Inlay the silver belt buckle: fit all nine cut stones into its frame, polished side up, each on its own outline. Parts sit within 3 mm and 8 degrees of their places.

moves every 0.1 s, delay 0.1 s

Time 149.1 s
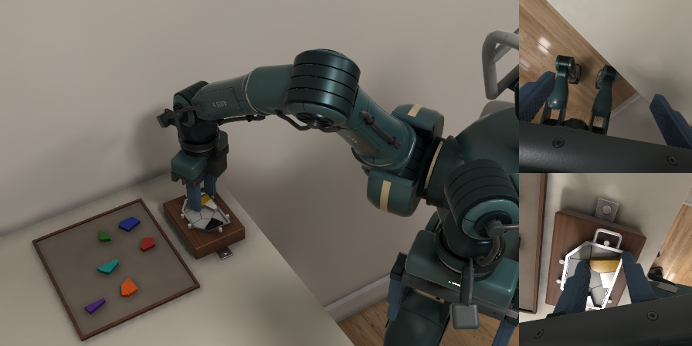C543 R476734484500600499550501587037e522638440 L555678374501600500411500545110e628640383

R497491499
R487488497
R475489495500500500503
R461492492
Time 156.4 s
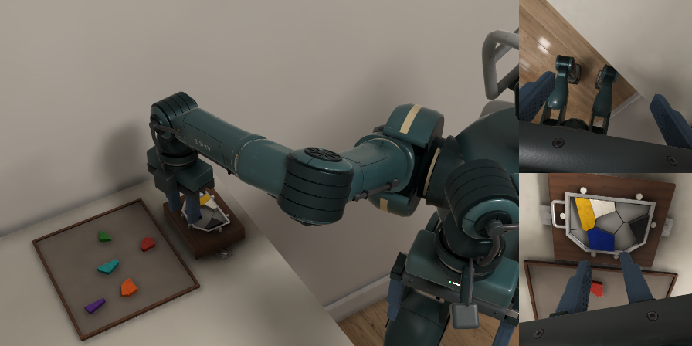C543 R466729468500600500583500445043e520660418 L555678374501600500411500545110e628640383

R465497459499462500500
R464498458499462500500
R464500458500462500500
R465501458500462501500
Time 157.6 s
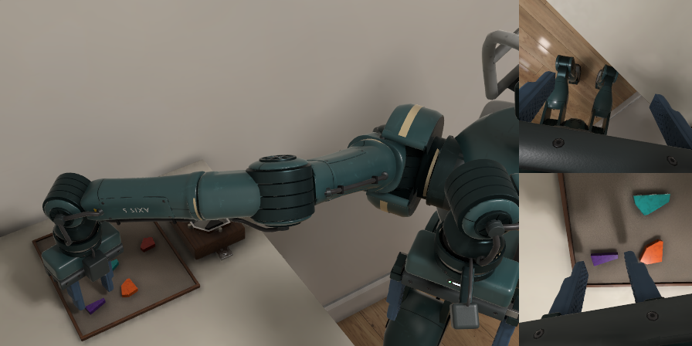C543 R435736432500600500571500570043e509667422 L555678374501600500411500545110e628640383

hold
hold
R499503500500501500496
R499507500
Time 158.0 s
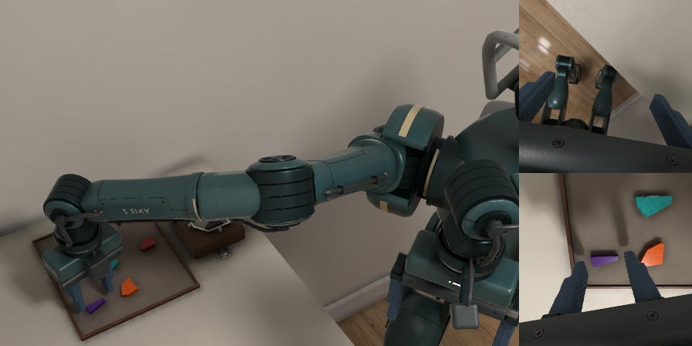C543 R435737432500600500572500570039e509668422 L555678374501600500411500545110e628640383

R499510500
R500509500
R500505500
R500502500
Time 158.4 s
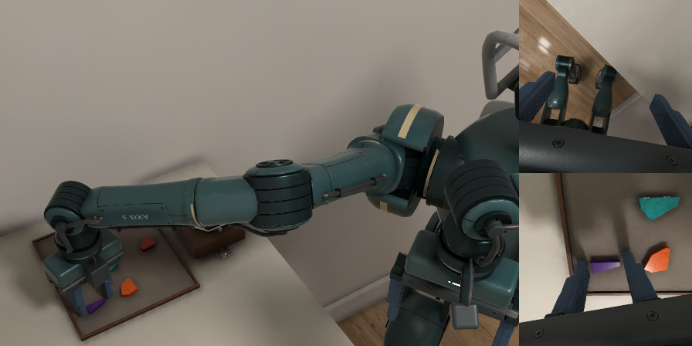C543 R435740432500600500572500569039e508669422 L555678374501600500411501545110e628640383

hold
R500500500500500501489
hold
hold
hold
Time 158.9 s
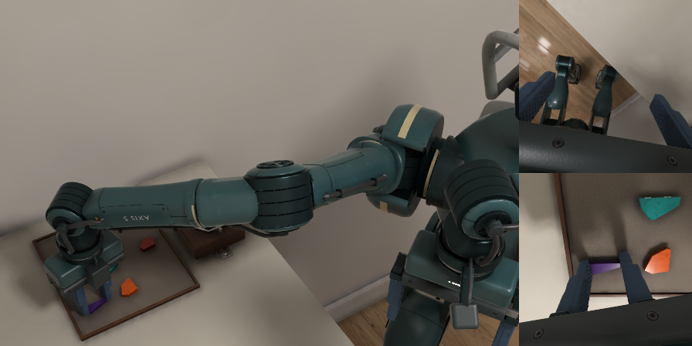C543 R435740432500600500572500569032e508669422 L555678374501600500411501545110e628640383

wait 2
R500495500
R501489502
R506482509
R513478518
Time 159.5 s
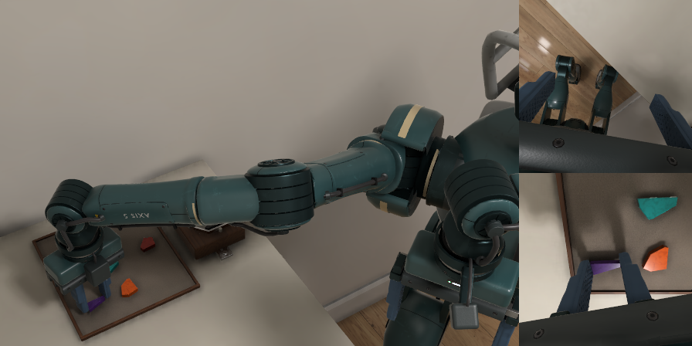C543 R435737432499600500572500569032e509667422 L555678374501600500411501545110e628640383

R522479531
R530484542500500499500
R534490549e515473508
R536494552
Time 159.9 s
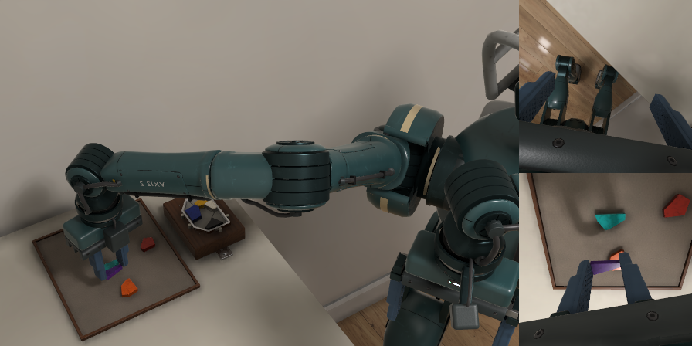C543 R445729447500600499572501569032e516656424 L555678374501600500411501545110e628640383

R537498552
R537500552
R536500552
R534500550e502482518
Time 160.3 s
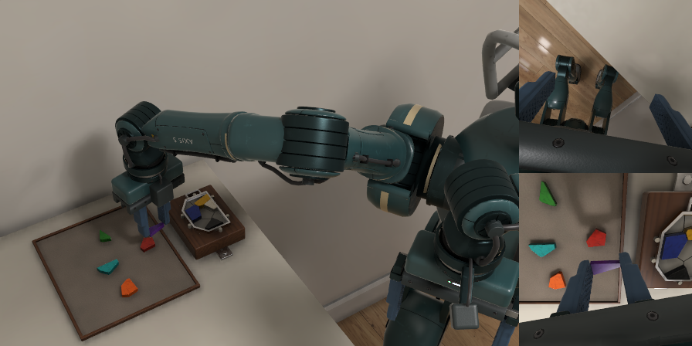C543 R461729468500600499572501569032e519648429 L555678374501600500411501545110e628640383

R530502542e501485518
R524503533e499489515
R515504522
R508505512
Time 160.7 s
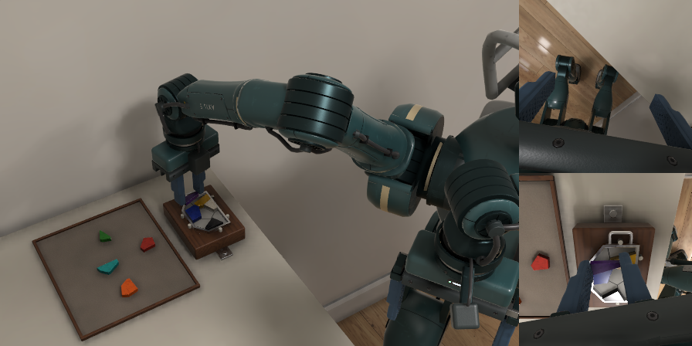C543 R472729485500600499572501569032e519643436 L555678374501600500411500545110e628640382

R503504505
hold
hold
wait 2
R500501500500502500500
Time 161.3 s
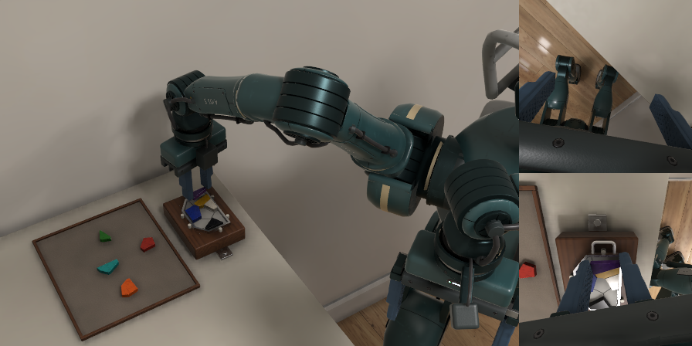C543 R473731487500600499572500569032e518643436 L555678374501600500411500545110e628640382

R499503500500503500500
R499504500
hold
R500501498
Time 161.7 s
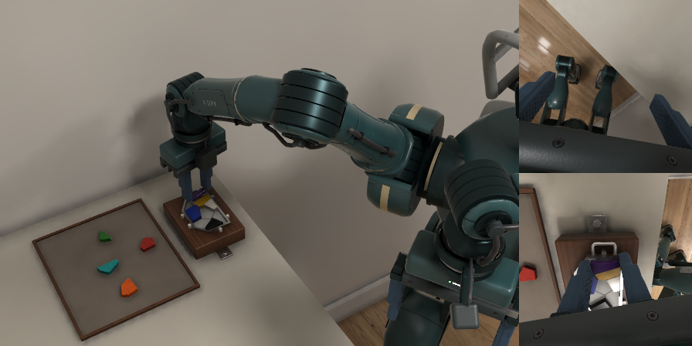C543 R473732487500600499574500567032e518643436 L555678374501600500411501545110e628640382

R500501497
R500501498
hold
R500502500
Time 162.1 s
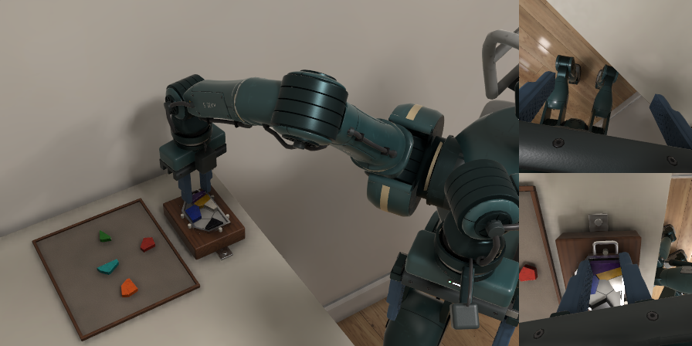C543 R473732486500600499574500567032e518644436 L555678374501600500411500545110e628640382

R500503500
R501502501
hold
hold
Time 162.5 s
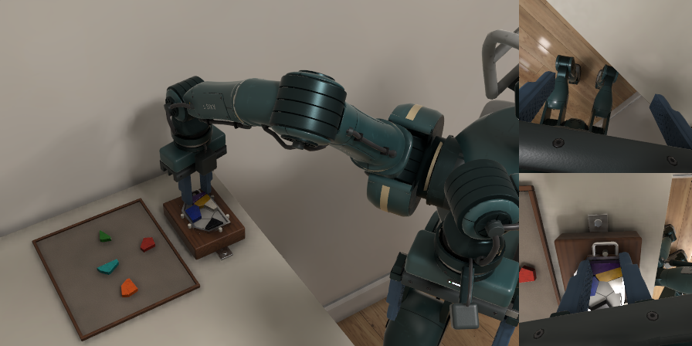C543 R473733486500600499574500567032e517644436 L555678374501600500411501545110e628640382

R500500501500500500510
R500500501500500500504
R500500500
hold
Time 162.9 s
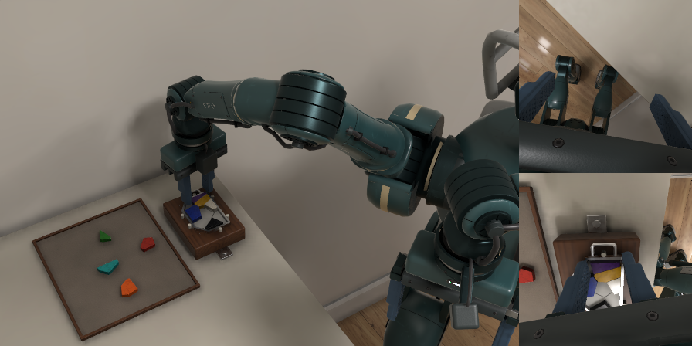C543 R473733487500600499574500567036e517644436 L555678374501600500411501545110e628640382

hold
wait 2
R499496500
R497492499
R487490494500499500500
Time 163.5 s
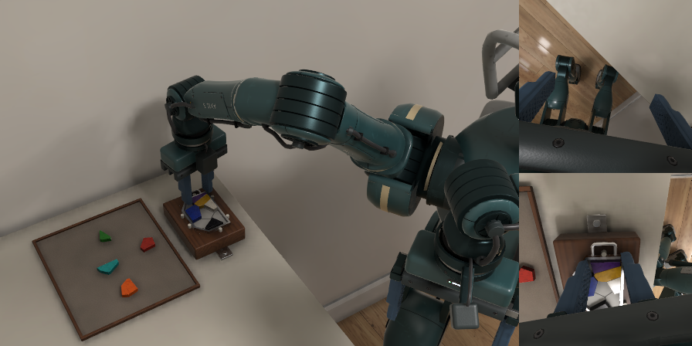C543 R473732487500600499574500567036e518643436 L555678374501600500411501545110e628640382

R476491489500497500490
R465494484500496500500
R457497481500496500500
R452499479500495500500
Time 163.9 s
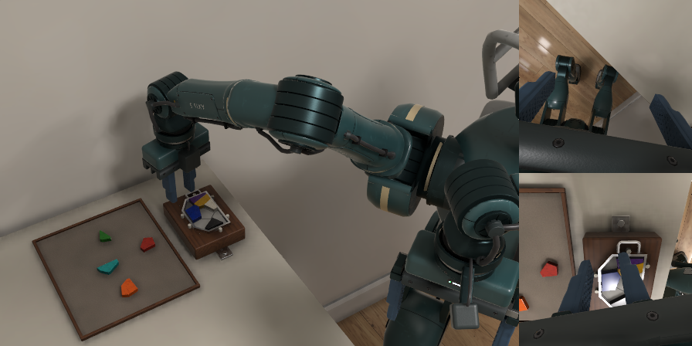C543 R462728481500600500571500571026e514647435 L555678374501600500411500545110e628640382

R451501478500495500500
R452503478500495501500
R455506479500495501500
R464512484499495501500
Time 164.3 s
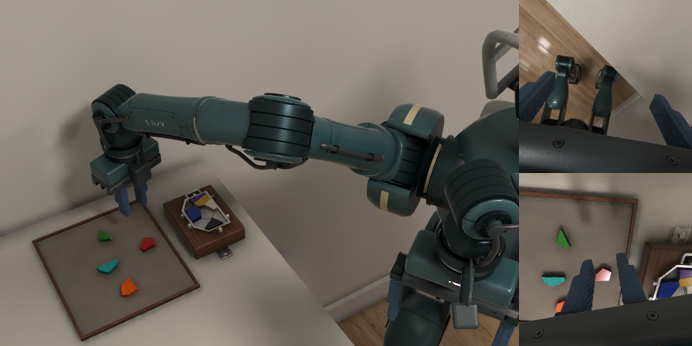C543 R442729472500600500565499576026e504656437 L555678374501600500411500545110e628640382

R475518490499496500500
R487517495500497500500
R495513498500498501500
R499506499
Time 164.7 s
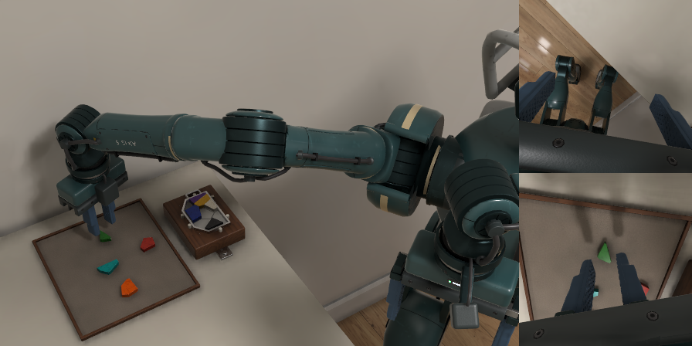C543 R433735468501600500561499579026e499661439 L555678374501600500411500545110e628640382

R500502500
hold
hold
R500504500500499500496
R500508500500498500500e498500503
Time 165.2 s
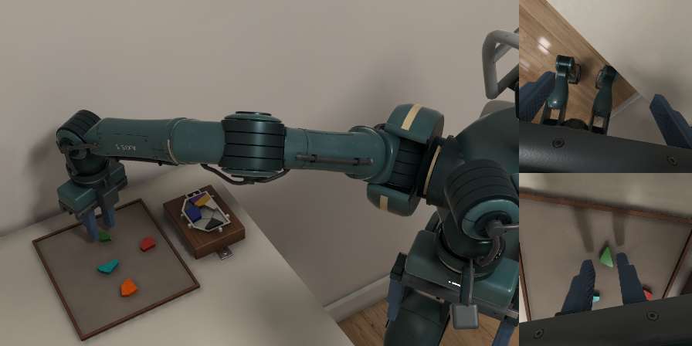C543 R433736468500600500561500579026e499662438 L555678374501600500411500545110e628640382

R500510500
R500508500
hold
R500502500
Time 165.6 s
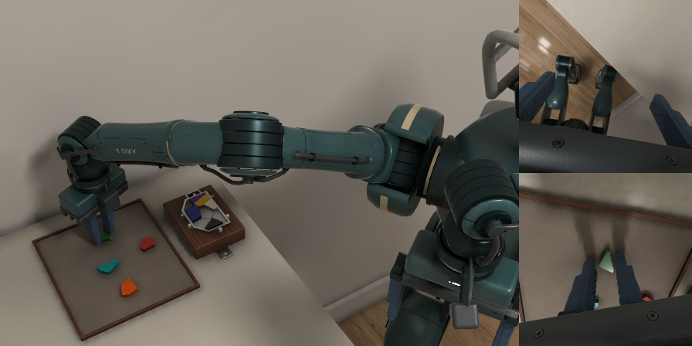C543 R433740468500600500560500580022e498662439 L555678374501600500411500545110e628640382

hold
R500501500500500500489
hold
R500500500
hold
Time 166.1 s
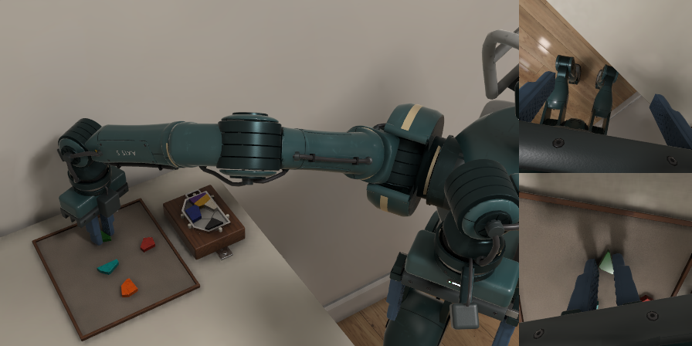C543 R433741468500600500560500580015e498662439 L555678374501600500411501545110e628640382

hold
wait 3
R500497500500498500500
R500492500500495500500
R503485501500486500500
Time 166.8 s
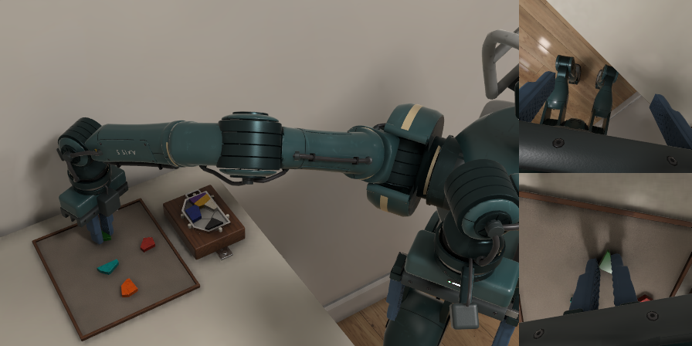C543 R433739468500600500557500582015e499662439 L555678374501600500411501545110e628640382

R507480502500476500500
R517479506500465500500
R526481509500457499500
R533486512500453499500
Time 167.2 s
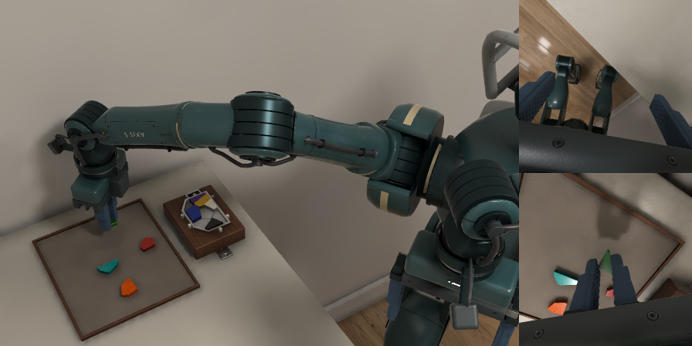C543 R439731470500600500514500599015e504652442 L555678374501600500411501545110e628640383

R537492513500452500500e526465516
R539496514500451500500e527466521
R538498513500451500500e526469523
R538500513501451499500e526472526
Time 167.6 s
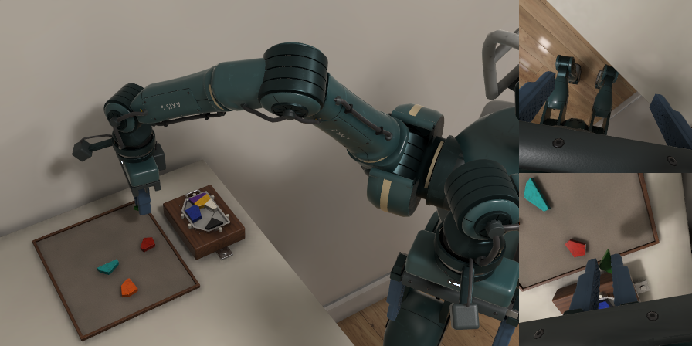C543 R455728476499600499446500584015e516638450 L555678374501600500411501545110e628640383

R536501512501452499500e524478522
R530501511500455500500e518487508
R524502509500459500500e513493500
R515504505500469500500e506498498
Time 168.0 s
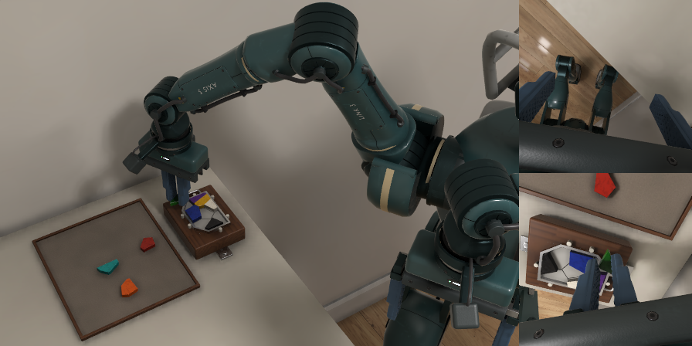C543 R468729481499600500406500534015e524631455 L555678374501600500411501545110e628640383

R507506502500480499500
R502504501500491499500
R501502500500497500500
R500500500
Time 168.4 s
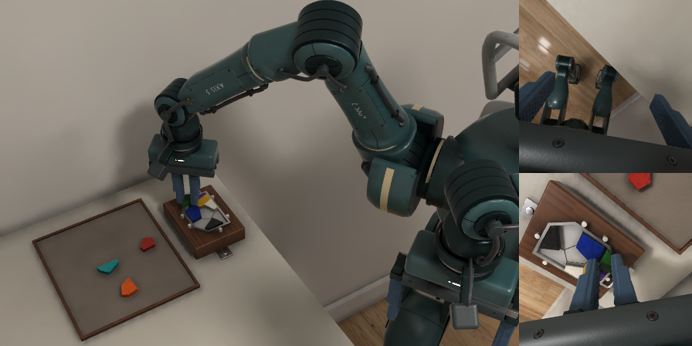C543 R470731481500600499401500516015e524631456 L555678374501600500411501545110e628640383

hold
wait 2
R500501500500499500500
R500502500500497500500
R500503500
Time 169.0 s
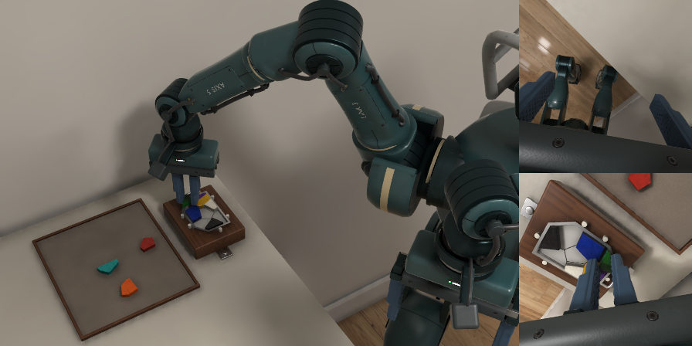C543 R470731481500600500401500515015e524631456 L555678374501600500411500545110e628640383

R501503500
R502502500
R502501500
R502501500
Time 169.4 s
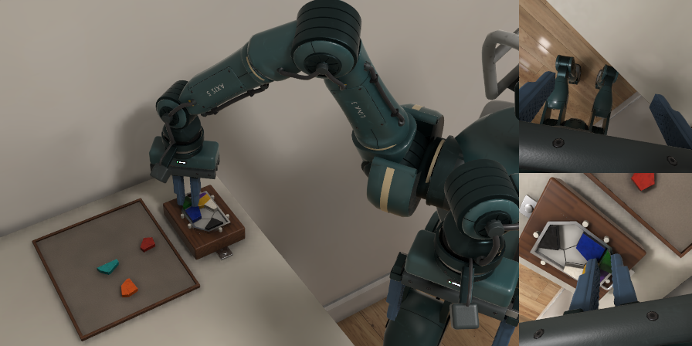C543 R470732481500600500401500514015e524631456 L555678374501600500411501545110e628640383

hold
R500501500
R499501500
hold
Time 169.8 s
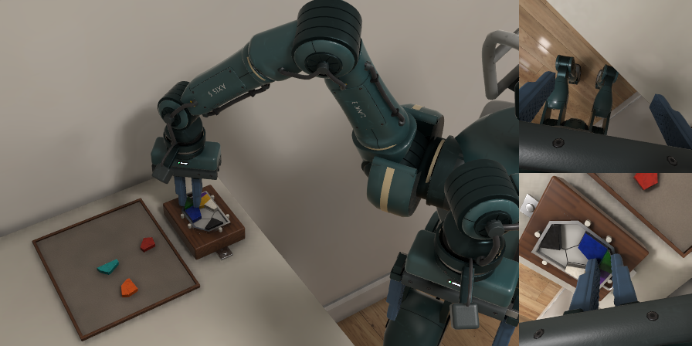C543 R470732481500600499401500514015e524631456 L555678374501600500411500545110e628640383

hold
hold
R500500500500500500510
R500501500500500500504
hold
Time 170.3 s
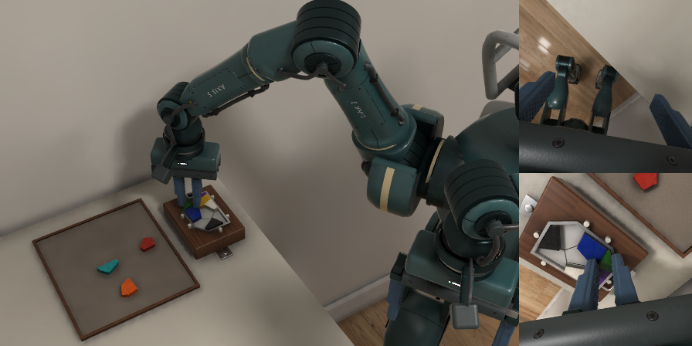C543 R470733481500600500401500514019e524631456 L555678374501600500411500545110e628640383

R500500500
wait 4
R499495499
R497491497500500500515
R489490489
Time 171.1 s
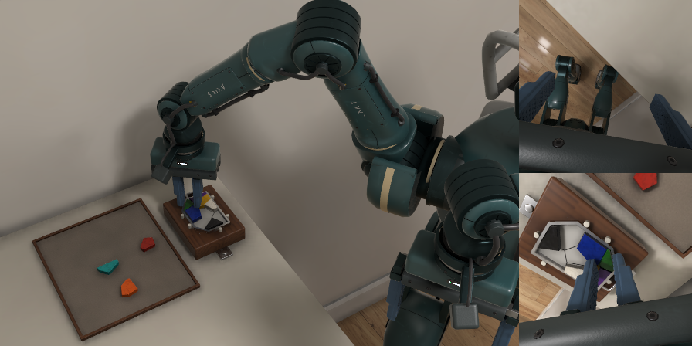C543 R470731481500600500401500514019e524630456 L555678374501600500411501545110e628640383

R480492480
R470495471
R465501467500501500500
R470511471
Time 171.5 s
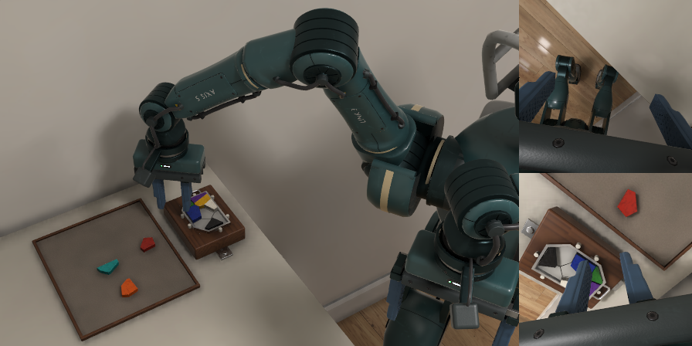C543 R461728472500600500401500514034e520635450 L555678374501600500411500545110e628640383

R479520480500501500500
R490520490
R496514496
R500507499
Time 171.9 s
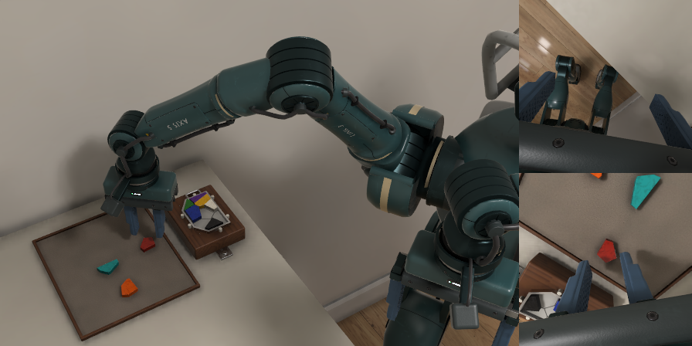C543 R453735464500600500401500515034e514640447 L555678374501600500411501545110e628640383

hold
hold
hold
R500504500500500500496
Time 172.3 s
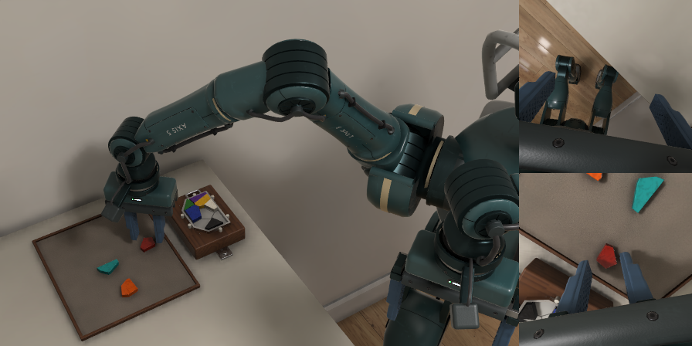C543 R453737464500600500401500515034e514640447 L555678374501600500411500545110e628640383

R500507500
R500509500
R500508500
R500506500
